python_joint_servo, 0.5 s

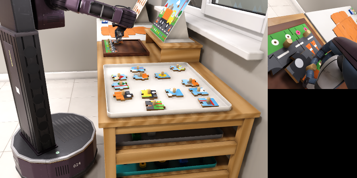R joints 69 41 -82 97 85 -50 -21, 497 -52 775, 1 0 -100, 32 95 0, 2, tips 14 28 91, 16 48 92, 6 37 54, -8 36 48, -18 35 44. Torso joints 558. Base. Camera -492 -1239 1161, 63 65 -43, 73 -69 2
arm.servo_j([1.201, 0.716, -1.436, 1.690, 1.490, -0.879, -0.367])
arm.gripper.move(0.002)
arm.move_thumb(0.014, 0.028, 0.091)
arm.move_index(0.016, 0.048, 0.092)
arm.move_middle(0.006, 0.037, 0.054)
arm.move_ring(-0.008, 0.036, 0.048)
arm.move_little(-0.018, 0.035, 0.044)
torso.move(0.558)
base.move(0.000, 0.000, 0.000)

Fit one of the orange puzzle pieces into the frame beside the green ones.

arm.servo_j([1.199, 0.701, -1.444, 1.673, 1.483, -0.888, -0.392])
arm.gripper.move(0.000)
arm.move_thumb(0.015, 0.032, 0.089)
arm.move_index(0.016, 0.045, 0.090)
